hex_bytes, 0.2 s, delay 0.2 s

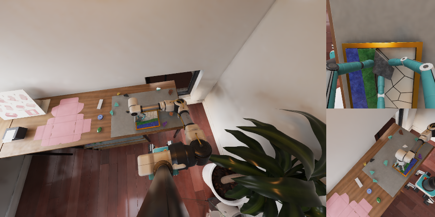R -237 1062 346, 0 99 -13, 38 12 92, 33, tips 0 -22 198, 22 13 200, -19 12 199. Base. Camera 1970, 0 92 40, 100 0 0

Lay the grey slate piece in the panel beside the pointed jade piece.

7FB80A83C800800800E508008008007F38097FE800800800800800800
